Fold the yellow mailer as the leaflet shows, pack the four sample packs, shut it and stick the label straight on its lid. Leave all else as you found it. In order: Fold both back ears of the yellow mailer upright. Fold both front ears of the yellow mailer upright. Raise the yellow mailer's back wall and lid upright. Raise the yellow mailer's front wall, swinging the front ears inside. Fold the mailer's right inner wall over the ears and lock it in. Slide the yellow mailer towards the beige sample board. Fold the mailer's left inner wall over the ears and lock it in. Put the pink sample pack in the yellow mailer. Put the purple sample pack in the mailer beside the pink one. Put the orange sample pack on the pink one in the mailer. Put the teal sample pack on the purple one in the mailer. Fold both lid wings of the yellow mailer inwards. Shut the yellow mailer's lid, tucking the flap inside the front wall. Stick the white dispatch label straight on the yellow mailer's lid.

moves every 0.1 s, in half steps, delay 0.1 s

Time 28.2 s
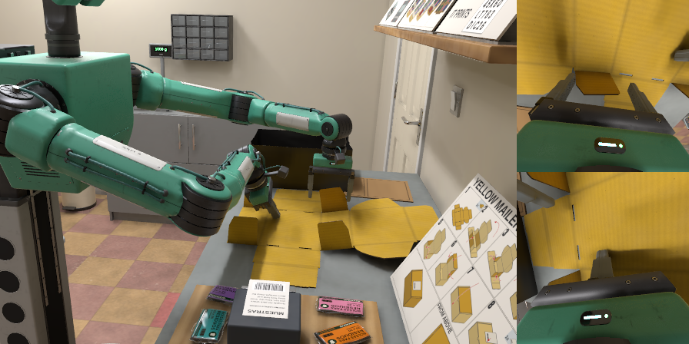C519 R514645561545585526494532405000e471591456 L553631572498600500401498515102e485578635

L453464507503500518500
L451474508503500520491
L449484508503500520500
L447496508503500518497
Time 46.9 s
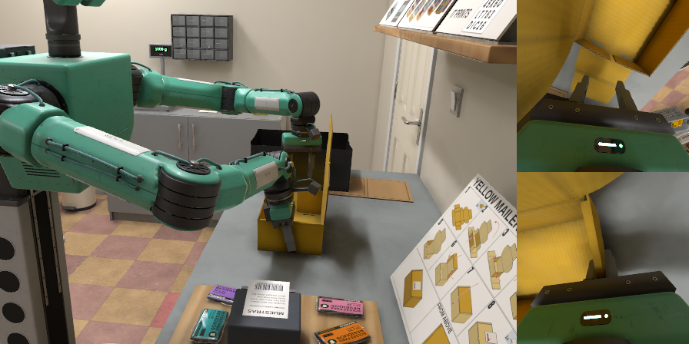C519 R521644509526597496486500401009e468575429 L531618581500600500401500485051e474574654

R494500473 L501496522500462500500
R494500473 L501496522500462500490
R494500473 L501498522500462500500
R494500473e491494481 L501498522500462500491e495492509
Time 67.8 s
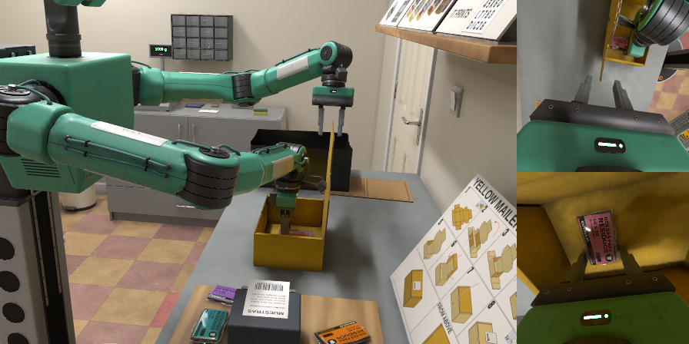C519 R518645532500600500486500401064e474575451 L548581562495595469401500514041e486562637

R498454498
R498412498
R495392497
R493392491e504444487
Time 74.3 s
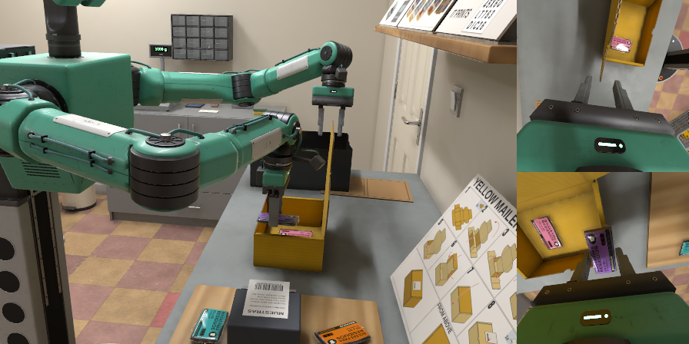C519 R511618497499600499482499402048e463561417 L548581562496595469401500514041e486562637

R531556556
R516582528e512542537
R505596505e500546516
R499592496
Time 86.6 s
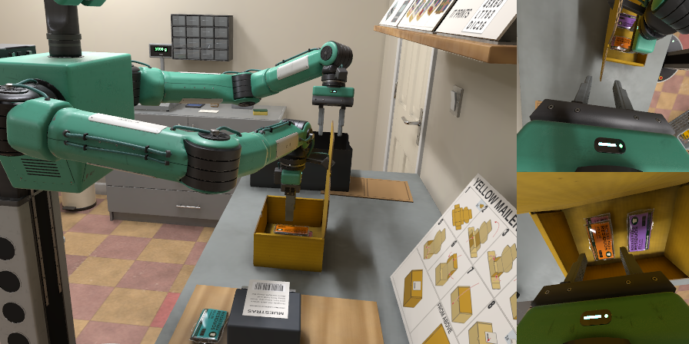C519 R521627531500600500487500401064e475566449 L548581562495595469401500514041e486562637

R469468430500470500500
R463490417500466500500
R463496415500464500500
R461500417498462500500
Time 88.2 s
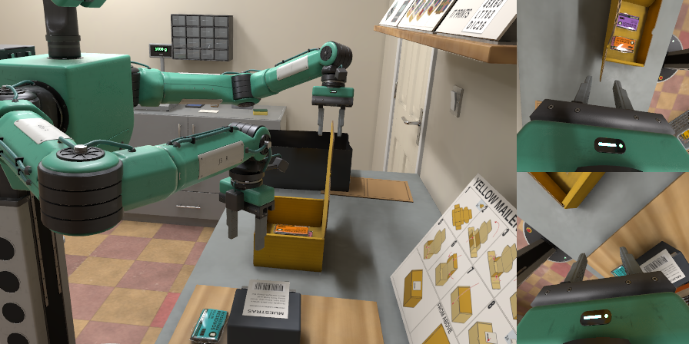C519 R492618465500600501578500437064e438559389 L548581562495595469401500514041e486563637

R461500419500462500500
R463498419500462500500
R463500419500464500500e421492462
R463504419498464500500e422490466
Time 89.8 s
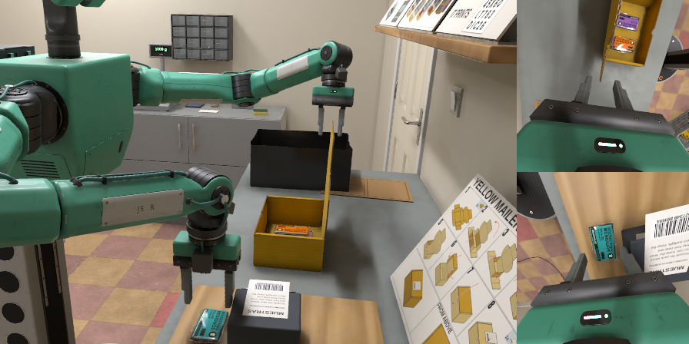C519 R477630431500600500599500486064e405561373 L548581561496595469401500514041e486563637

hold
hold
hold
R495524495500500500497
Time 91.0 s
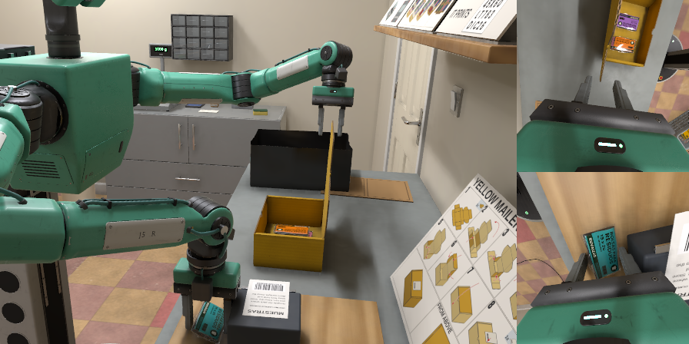C519 R476643430500600500599500485061e405565373 L548581561496595469401500514041e486563637

R498498500500500500460
R498498500500500500490
R498498500500500500490
R498498500500500500490
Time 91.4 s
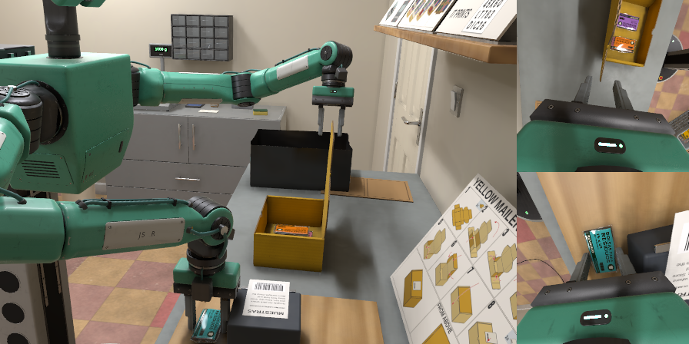C519 R476643429500600500599500485050e405565373 L548581561496595469401500514041e486563637

R498498502498500500490
R498498502498500498490
R498498502500500498490
R498500500500500500490
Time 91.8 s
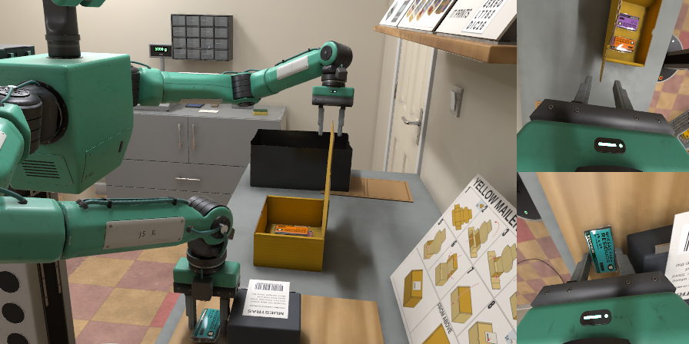C519 R476643430500600500599500485048e406565373 L548581561496595469401500514041e486563637

hold
hold
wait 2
R498454500e500480498
R498408500e495468497
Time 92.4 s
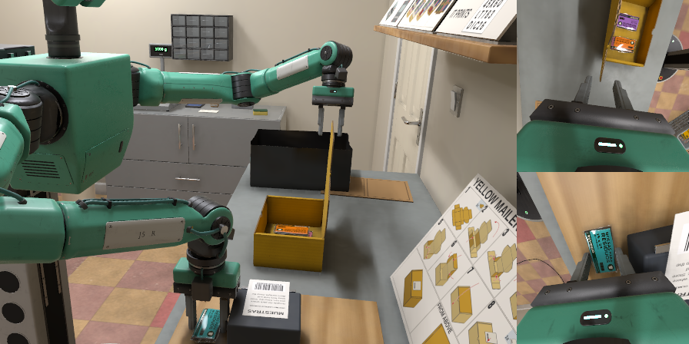C519 R476643430500600500599500485048e405565373 L548581561496595469401500514041e486563637

R499386504500502500500e493466495
R502396512500506500500e508470501
R515426534500518500500e538480510
R527460557500530502500e564496520
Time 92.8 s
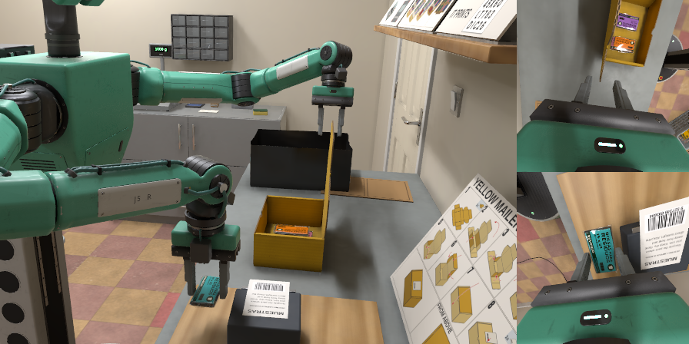C519 R477622430501600500599499483048e404558372 L548581561496595469401500514041e486562637

R533486568500536502500e577502527
R533496570500538500500
R533498568500538500500
R533496568502536500500
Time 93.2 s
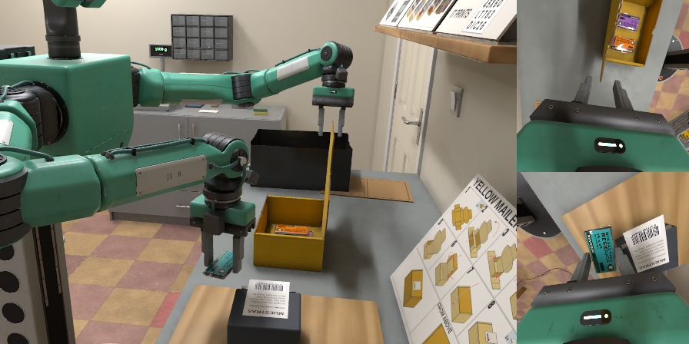C519 R484618443500600499591500459048e418558377 L548581561495595469401500514041e486563637

R531500568502536500500
R531498568500538500500
R533498570500538500500
R533498570500538500500
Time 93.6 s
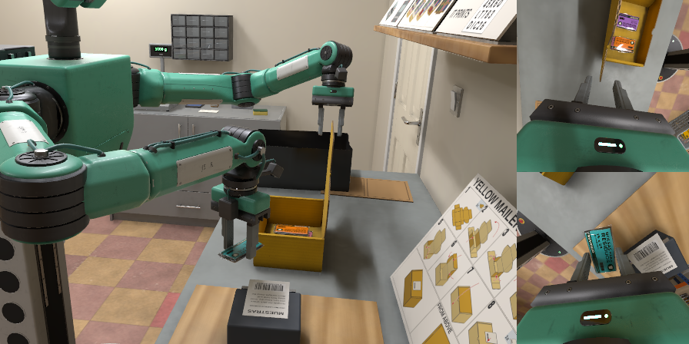C519 R491617457499600500577500436048e433559385 L548581561496595469401500514041e486563637

R533498568500538498500
R532498566502538498500e559498552
R532498566502536500500
R532498566500536500500
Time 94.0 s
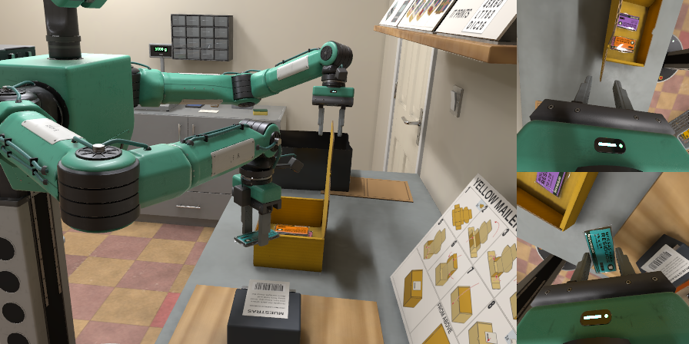C519 R499618472500600500555500417048e446559395 L548581562495595469401500514041e486563637

R531498568500538500500
R533498568500538500500
R532498566502536498500
R532498566502536498500
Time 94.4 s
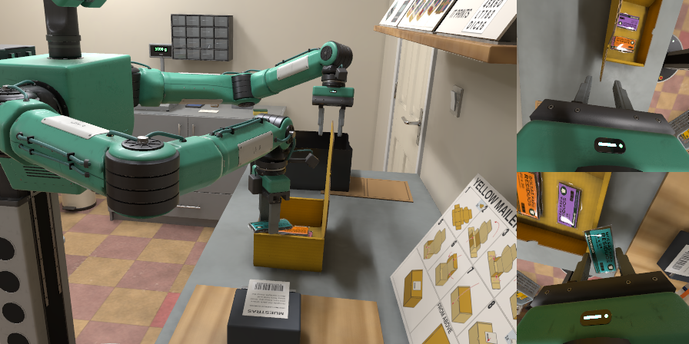C519 R506617487499600500530500405048e457560408 L548581562496595469401500514041e486563637

R530498566500538500500
R530500566500538500500
R530512564500536500500e534506566
R529532558500532500500e530512564
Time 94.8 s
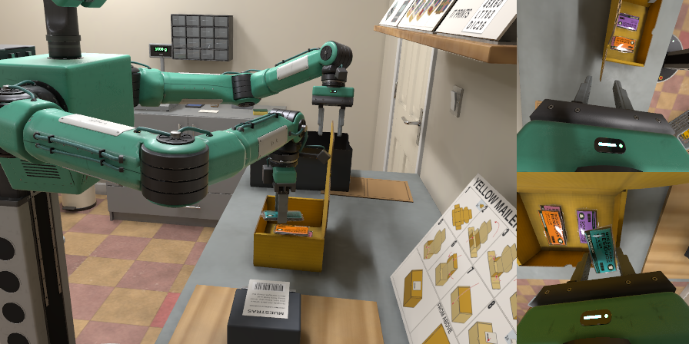C519 R514618503499600500499500400048e468561425 L548581562496595469401500514041e486563637

R518564538502520498500
R506590513502508498500
R498594498
R497576496
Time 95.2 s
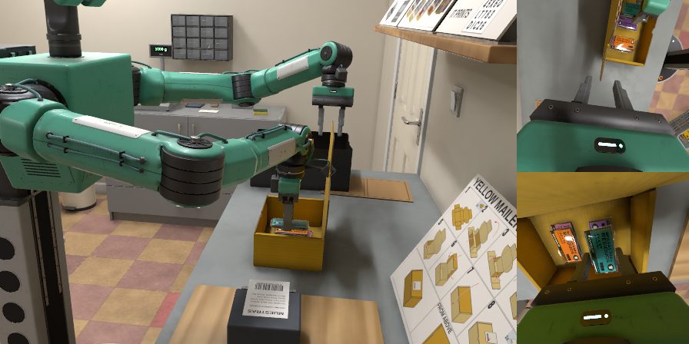C519 R518631510500600500486500401048e470567430 L548581562495595469401500514041e486562637

R498546498
R498518498500500500516
R498502498
hold
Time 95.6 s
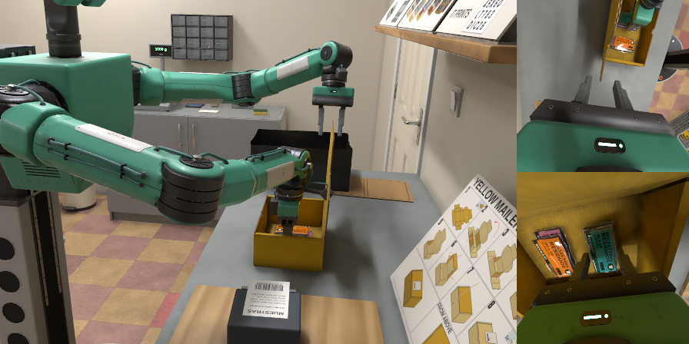C519 R518642509500600500486500401062e469573431 L548581562495595469401500514041e486562637

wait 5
R495498497
hold
hold
hold
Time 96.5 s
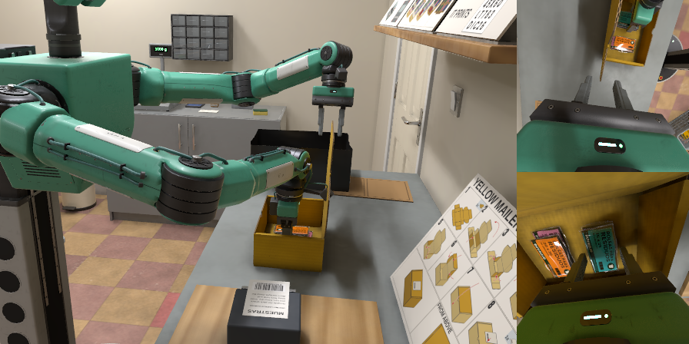C519 R518642509500600500486500401064e469574431 L548581562495595469401500514041e486562637

R498454498e504472497
R498406498e505446491
R497384496500498498500
R495392491500492500495
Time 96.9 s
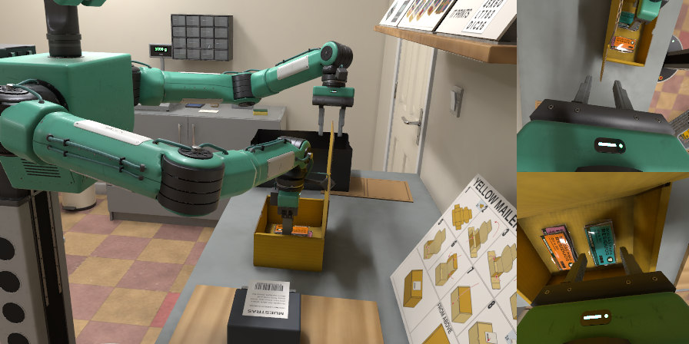C519 R518632509500600500486500401064e469568430 L548581562495595469401500514041e486562637

R495410479504480499500
R495430464506468497492
R495444456505462495500
R496448458505462495496
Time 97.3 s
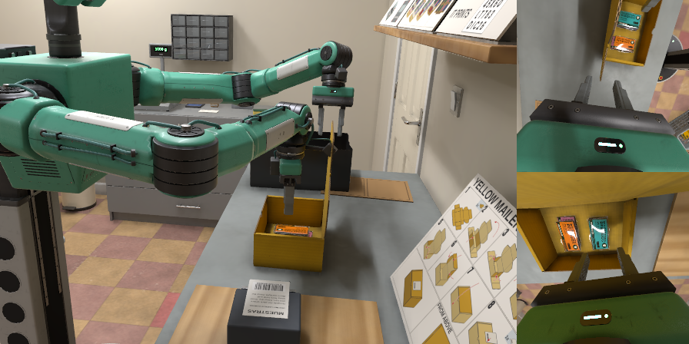C519 R517613505501600502500502400054e467559424 L548581562495595469401500514041e486562637

R494450460506462497500
R494450460506464497496e480480465
R494450458506464497500e479480467
R494450460506462497496e479486469
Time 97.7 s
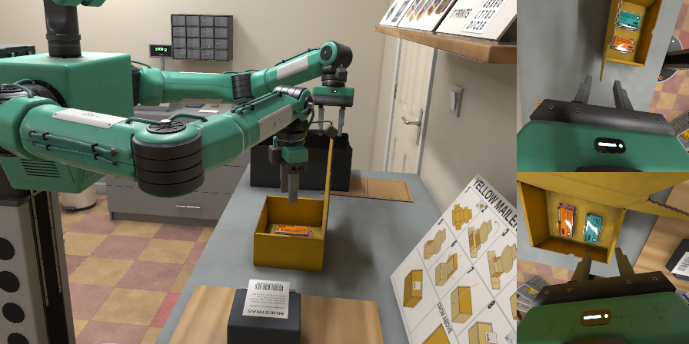C519 R517603496502600507528506404046e463555416 L548581562495595469401500514041e486562637

R496456462505462495500e482488474
R502458463505462495500
R507462467505464495500
R512470470507464493500
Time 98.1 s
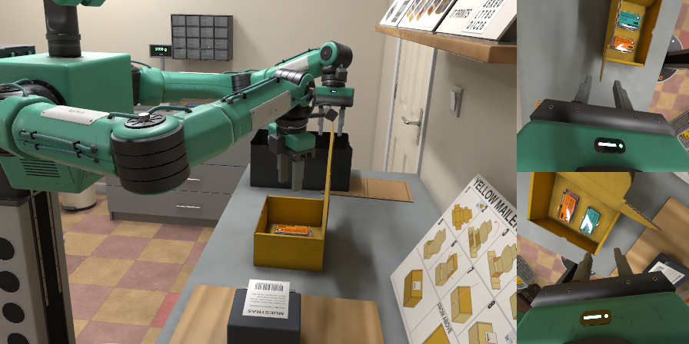C519 R517593488503599512554509416042e458552409 L548581562495595469401500514041e486562637

R516476473507464491500
R521480477507464491497
R525484480505464491500
R527488480505464491500
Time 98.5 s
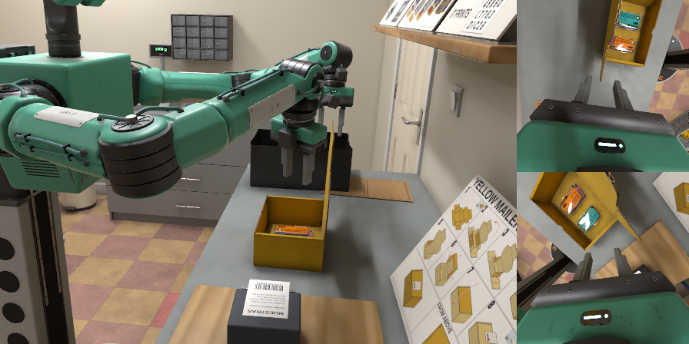C519 R520587482504598518575509434042e456552406 L548581562496595469401500514041e486562637

R527488480506464489500
R527488480506464489500
R527486480506464489500e503500504
R526488482507464491500e503500504
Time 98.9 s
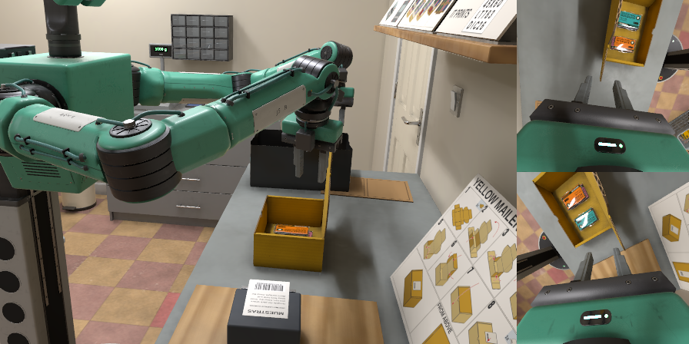C519 R527585478505597524590506457039e455553405 L548581562496595469401500514041e486562637

R527488480507464491500
R524490482507466491500
R515494490503478493500
hold
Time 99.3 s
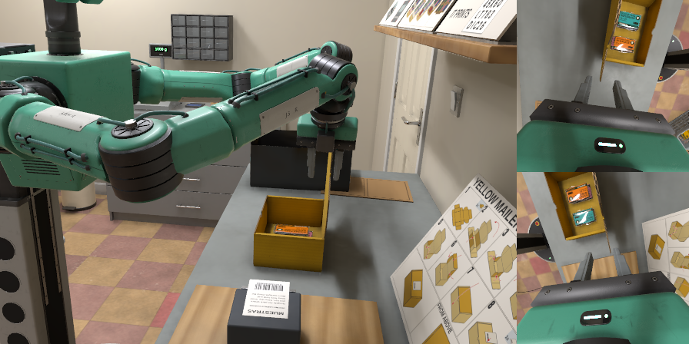C519 R533583474504595530599502483039e456553406 L548581562495595469401500514041e486562638

R498496500500500498500
hold
R496504503 L496502499500500500497
R500534512 L494532487
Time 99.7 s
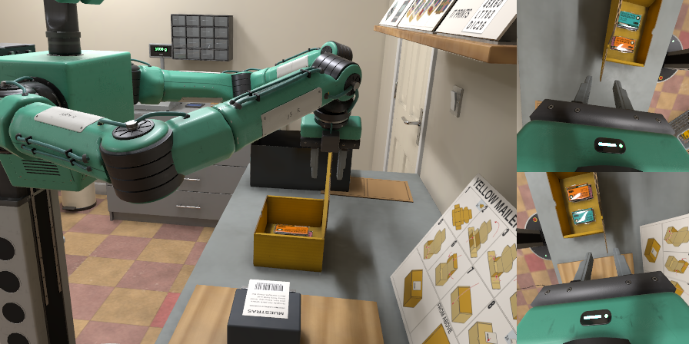C519 R534583473504595530599500486039e456553406 L548581562496595469401500514041e486562638

R503564522500500500497 L492564477502500500496
R504576526 L494576473
R502568524 L494566477
R498540514 L494540489
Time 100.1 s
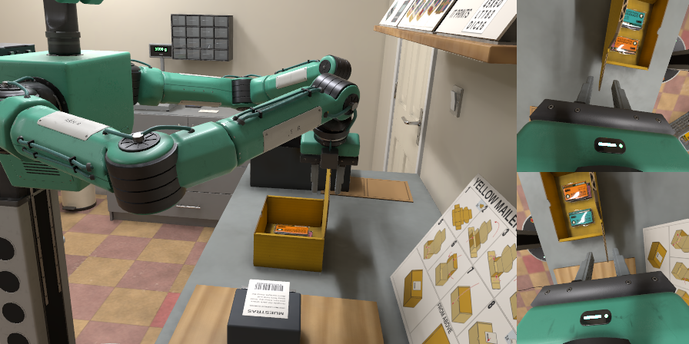C519 R535594477504595530599500486036e457559408 L548592558495595470401500514035e486567636

L495512497
hold
R498498498502502500464 L498496500500500500464
hold
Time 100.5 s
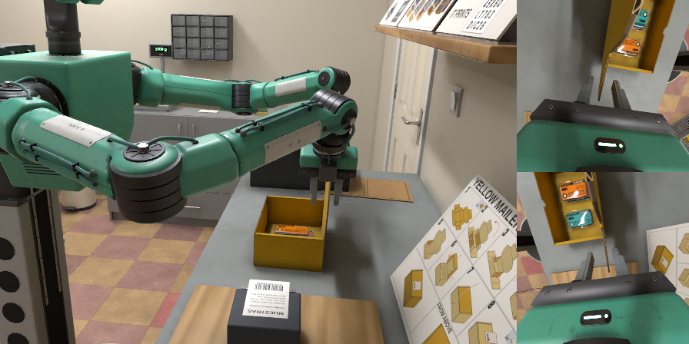C519 R534599479504595530599500486036e457562408 L547597556496595470401500514035e486570636

R498498498500500500500
hold
L496498501
R498498500
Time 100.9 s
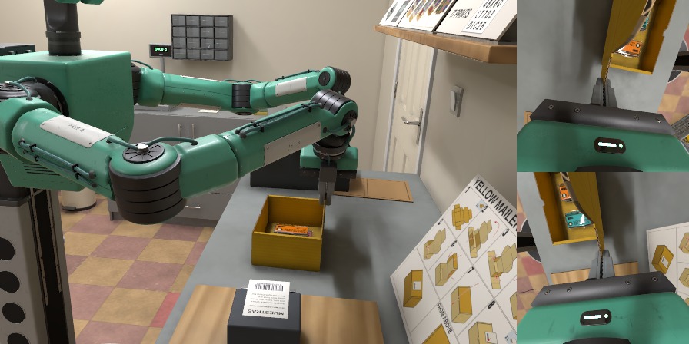C519 R535599479504595531599500486002e457562408 L547597556495595470401500514002e486570636

R498498500
L498498500500500500500
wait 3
L496496501
hold
hold
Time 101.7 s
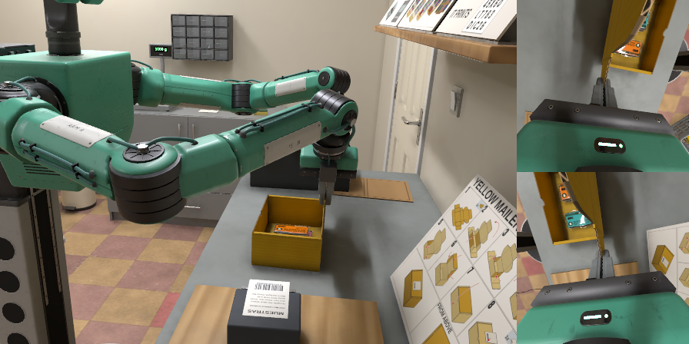C519 R535599479504595531599500486002e457562408 L547597556496595470401500514002e485570636

hold
R492498501500516500500 L492496499500484500500
R486498504500530500500e492494489 L486496498500468500500
R483498505500536500500 L482496499500464500500
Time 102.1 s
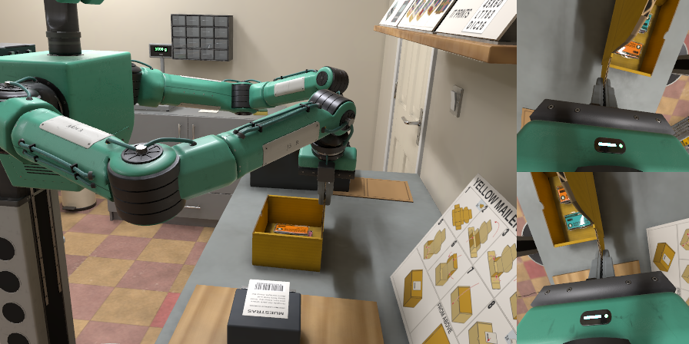C519 R534600479506595531598500478002e457562408 L547597556498595470400500506002e485570637

R483498505500536500500 L482496499500464500500
R485500506500538500500 L483498497500462500500e492502513
R487500506498538500500 L485500494498462500500e494500511
R485498508498538502500 L485498494498462500500e495498509
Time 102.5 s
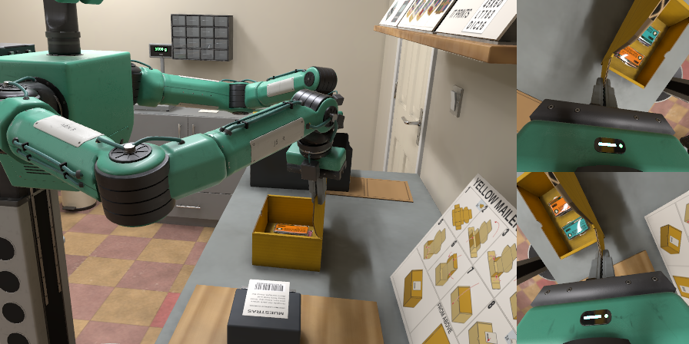C519 R531599480515595528588500452002e454561404 L543597556507595470402501479002e483571641

R485498508500536502500 L485496494500464500500
R485500510500536500500 L485496492500464498500
R485500510500538498500 L483498493500462498500
R486500512500536498500 L483500493497464496500
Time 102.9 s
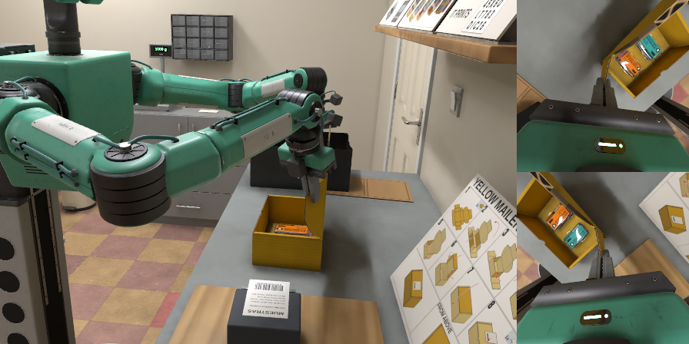C519 R529599482523595523572499430002e453561403 L541597555515595473412501453002e481570644

R486500512500536498500 L482500491497464496500
R486500512500536498500 L484500490497464496500
R486502512502536498500 L484498490499464496500
R488502514502536498500e510496511 L484498488499464496500
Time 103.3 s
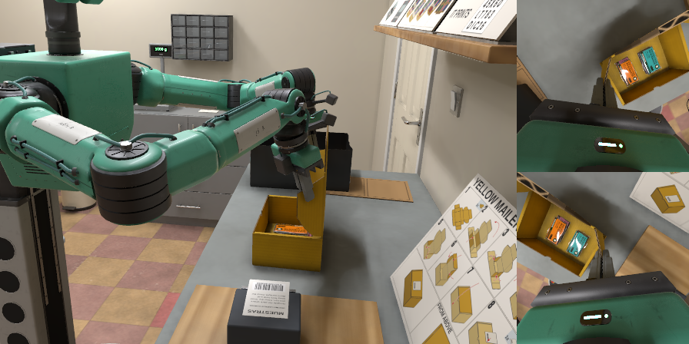C519 R526599484530594515550498413002e453560403 L537597553524594477428502431002e481571644

R488502514502536498500 L486500488497464494500
R490500514501536496500 L486500488497464494500
R488502514501536496500 L486500488497464494500
R488502514503536495500 L486500488497464492500
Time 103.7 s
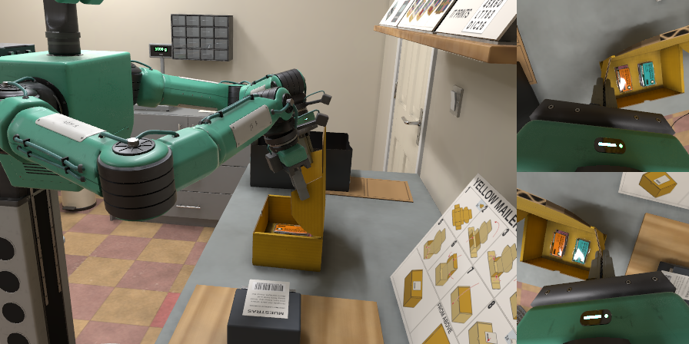C519 R524600487537593507524497403002e454560405 L535598551533593484450503414002e482572643

R488504514503536493500 L486502488495466491500e506504487
R490504514503534493500 L486502488495466491500
R488504514503536491500 L484502488495464491500
R488506514504534489500 L486504488494466489500
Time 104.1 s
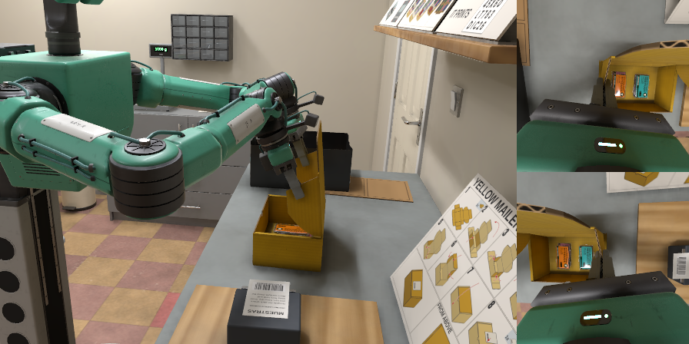C519 R522601490543590498498498400002e457561408 L532599549541591490474501403002e483573640

R488508514506532487500 L484506490492468485500
R486510512505528483500e508510513 L482508491491472481500
R481514509503522479500 L479512495492480477500
R477520506500512474500 L476518500493490471500
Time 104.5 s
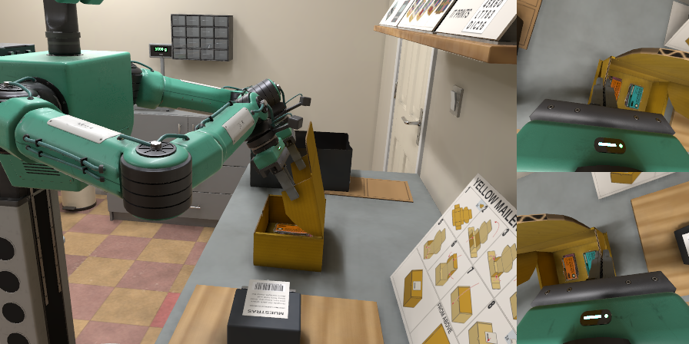C519 R520603493553584489476503403002e460563412 L529600547553585496496497400002e483577637

R472524504497504468500 L474522502495496466500
R472528502497500466500 L474524504496498464500
R474530502497500466500 L474526504496500464500e479528519
R476532502495500466500 L478530503496500464500e478528517
